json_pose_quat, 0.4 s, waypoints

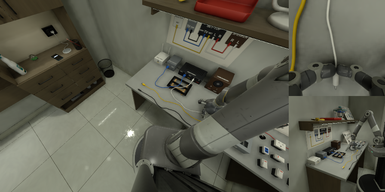R 370 -246 6, 4 0 -100, 97 -23 4, 0, tips 0 -14 158, 30 110 168, 0 8 160, -30 110 168. Base. Camera 7 169 741, 51 9 -86, 18 -98 0
{"arm": {"position": [0.370, -0.246, 0.006], "rotation": [0.014, 0.784, 0.621, 0.015], "gripper": 0.000, "thumb": [0.000, -0.014, 0.158], "index": [0.030, 0.110, 0.168], "middle": [0.000, 0.008, 0.160], "ring": [-0.030, 0.110, 0.168]}, "base": [0.000, 0.000, 0.000]}

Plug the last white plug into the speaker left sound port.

{"arm": {"position": [0.369, -0.246, 0.024], "rotation": [0.013, 0.784, 0.621, 0.013], "thumb": [0.000, -0.012, 0.157], "index": [0.030, 0.109, 0.169], "middle": [0.000, 0.005, 0.158], "ring": [-0.030, 0.108, 0.169]}}
